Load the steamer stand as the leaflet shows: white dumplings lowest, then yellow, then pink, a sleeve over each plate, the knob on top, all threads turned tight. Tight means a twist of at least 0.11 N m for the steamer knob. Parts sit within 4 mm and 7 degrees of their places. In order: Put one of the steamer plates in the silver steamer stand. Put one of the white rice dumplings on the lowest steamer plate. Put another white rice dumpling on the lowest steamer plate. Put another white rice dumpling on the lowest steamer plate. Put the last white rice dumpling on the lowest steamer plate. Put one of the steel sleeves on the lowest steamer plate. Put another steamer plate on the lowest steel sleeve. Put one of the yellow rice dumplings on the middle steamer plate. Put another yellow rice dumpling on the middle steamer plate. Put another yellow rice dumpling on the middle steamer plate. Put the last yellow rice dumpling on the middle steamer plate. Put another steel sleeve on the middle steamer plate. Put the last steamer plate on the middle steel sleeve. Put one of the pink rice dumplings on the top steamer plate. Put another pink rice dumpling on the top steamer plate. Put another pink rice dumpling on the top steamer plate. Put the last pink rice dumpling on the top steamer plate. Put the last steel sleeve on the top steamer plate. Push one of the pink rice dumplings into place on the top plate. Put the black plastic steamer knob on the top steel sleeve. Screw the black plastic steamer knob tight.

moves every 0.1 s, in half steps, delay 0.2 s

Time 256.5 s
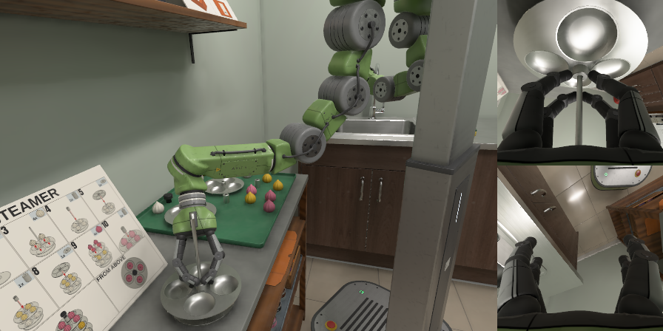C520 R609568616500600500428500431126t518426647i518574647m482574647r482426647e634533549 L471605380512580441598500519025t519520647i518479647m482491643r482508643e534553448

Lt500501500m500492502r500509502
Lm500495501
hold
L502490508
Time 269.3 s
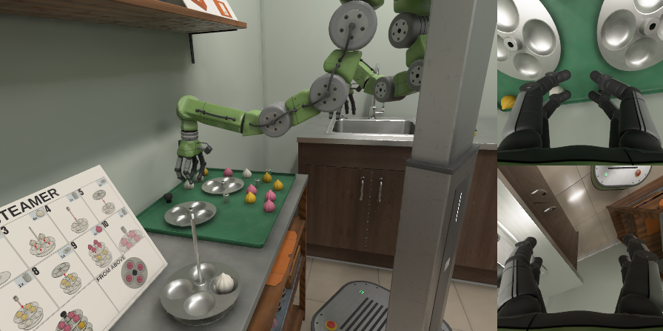C520 R609568616500600500428500431126t518426647i518574647m482574647r482426647e634533549 L440600517491600505448499415028t518522647i518478647m482477647r482522646e516539486

L480516553502508502500
L490516522
L496510503
L500502498
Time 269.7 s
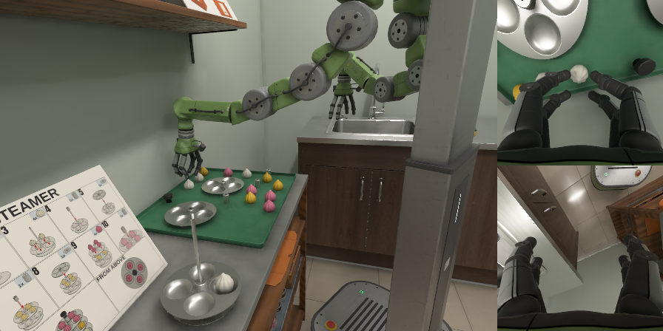C520 R609568617500600500428500431126t518426647i518574647m482574647r482426647e634533549 L435604533492600506442500419028t518522647i518478647m482477647r482522646e508531494

hold
hold
hold
hold
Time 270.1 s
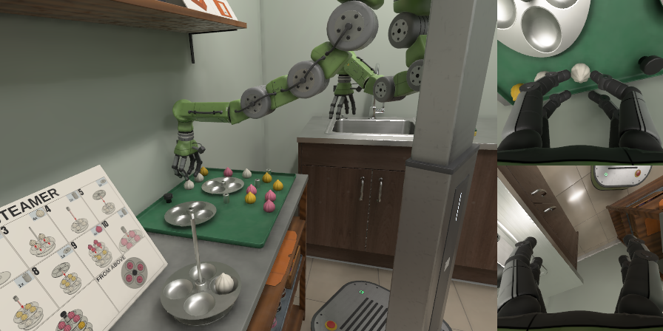C520 R609568616500600500428500431126t518426647i518574647m482574647r482426647e634533549 L434605533491599506442500419028t518522647i518478647m482477647r482522646e508531494

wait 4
L502498498
hold
hold
hold
L504520497t500503500i500497500m500498500r500503500
L504540497
L502542500m500498500
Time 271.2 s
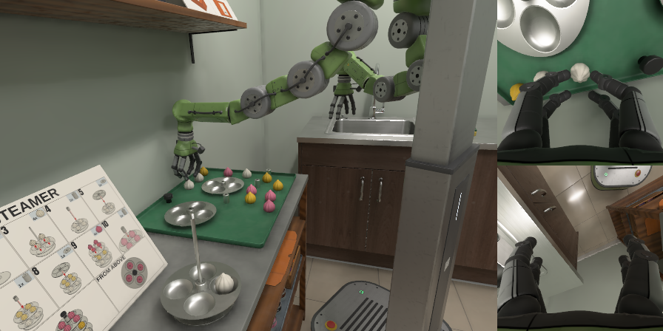C520 R609568616500600500428500431126t518426647i518574647m482574647r482426647e634533549 L434605533491599506442500419028t518522647i518478647m482477647r482522646e508531494

L502532500
L504518499
hold
hold
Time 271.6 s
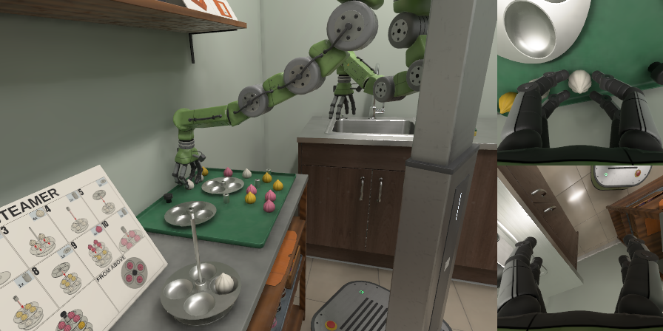C520 R609568616500600500428500431126t518426647i518574647m482574647r482426647e634533549 L434614533491599506442500419034t518525647i518475647m482475647r482525646e506530495

hold
hold
hold
Lt500495500i500506500m500506500r500495500
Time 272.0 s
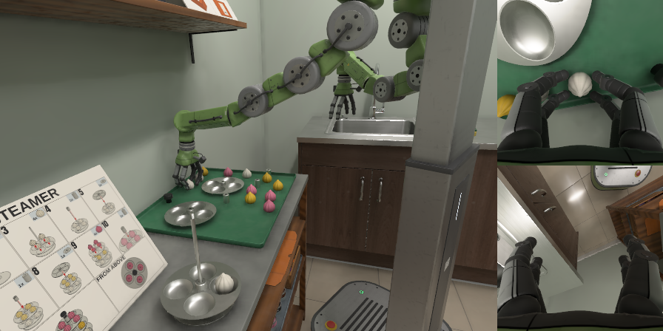C520 R609568616500600500428500431126t518426647i518574647m482574647r482426647e634533549 L434614533491599506442500419034t518525647i518475647m482475647r482525646e506530495

Lt500489500i500512500m500511500r500489500
Lt500488500i500512500m500512500r500489500
Lt500494500i500505500m500505500r500495500
Lt500498498i500505497m500505497r500496498
Li500506496m500506496r500495497
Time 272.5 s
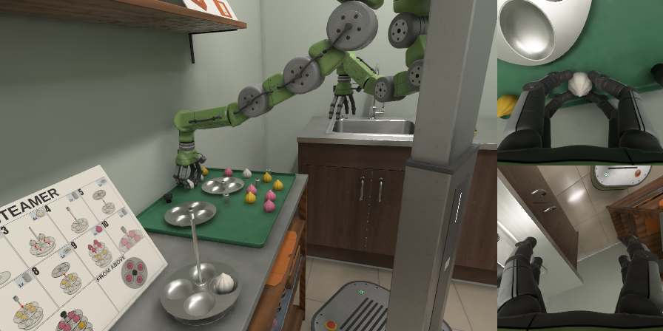C520 R609568616500600500428500431126t518426647i518574647m482574647r482426647e634533549 L434614533491599506442500419020t518517648i518482648m482482648r482518647e506530495

L502486498m500506497
L502462498i500504498m500504498
L504446497500502500500t500498499i500501500m500501500r500498499
L505438493
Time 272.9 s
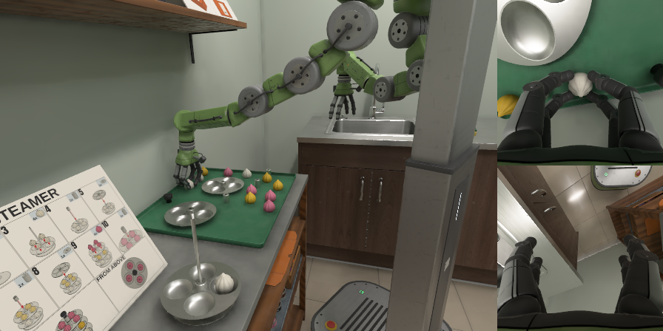C520 R609568616500600500428500431126t518426647i518574647m482574647r482426647e634533549 L434612533491599506442500419019t518518646i518484646m482483646r482518646e507531494

L505446475500512500500i500502499m500502499r500497499
L510462447500526500500t500498499i500503499m500504499
L514476418500538498500i500504499
L517484393500550498500r500496499
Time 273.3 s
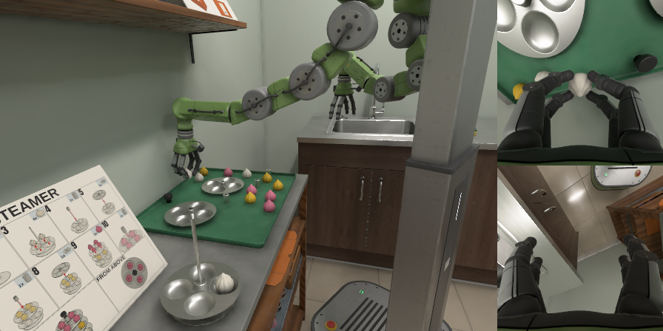C520 R609568616500600500428500431126t518426647i518574647m482574647r482426647e634533549 L435600529491599507436500423019t519518646i518483646m482483646r482518646e511535490

L518490378498556500500
L520494378498558500500i500503499
L520496378500558500500
L518498378500558498500r500497499
